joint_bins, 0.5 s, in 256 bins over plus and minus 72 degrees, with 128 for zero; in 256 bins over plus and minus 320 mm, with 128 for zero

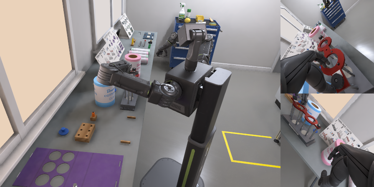R joints -30 109 19 78 139 -57 -57, 503 -480 1046, 0 0 -100, 77 64 0, 20, tips 14 16 91, 14 61 91, 5 36 62, -9 33 56, -18 33 50. L joints 108 30 -112 109 83 -39 29, 493 -6 997, 0 0 -100, -57 82 0, 53, tips 6 -3 104, 20 -68 105, 5 -69 105, -8 -34 55, -18 -33 50. Torso joints 720. Base. Camera -306 982 1735, 48 -69 -55, -80 -60 5

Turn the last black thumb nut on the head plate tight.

128 128 128 128 128 128 128 65 128 128 128 128 128 128 128 128 128 128 128 128 128 128 128 128 128 128 128 128 128 128 101 130 126 128 128 128 128 128 128 128 128 128 128 128 128 128 128 128 128 128
